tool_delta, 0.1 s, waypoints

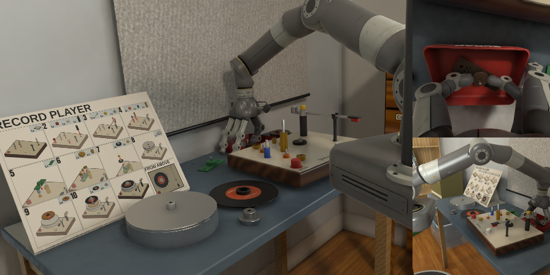R 115 376 1353, -2 100 -3, -73 -4 -68, 27, tips 0 -28 158, 30 103 173, 0 22 160, -30 96 176. Base. Camera 390, -2 24 97, 100 9 0

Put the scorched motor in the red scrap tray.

R500500501500500500504t500497500i500500500m500503500r500499501 B500500500
